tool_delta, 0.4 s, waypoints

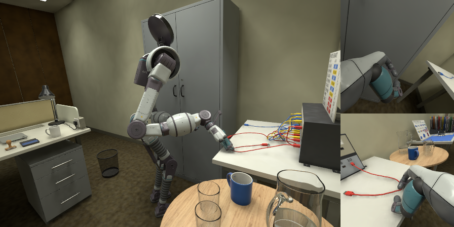R 342 470 929, 63 77 -11, -17 0 -98, 13, tips 25 35 134, 26 82 135, 9 55 92. L 211 495 1373, 82 49 -28, -32 -1 -95, 5, tips 24 -40 133, 26 -77 135, 8 -54 93. Base. Camera 1251, -2 24 97, 100 7 0

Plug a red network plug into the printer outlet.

R519500492500500500501t499500499i500499500m500500500 L500500500t500500500i499500501m500500500 B500500500
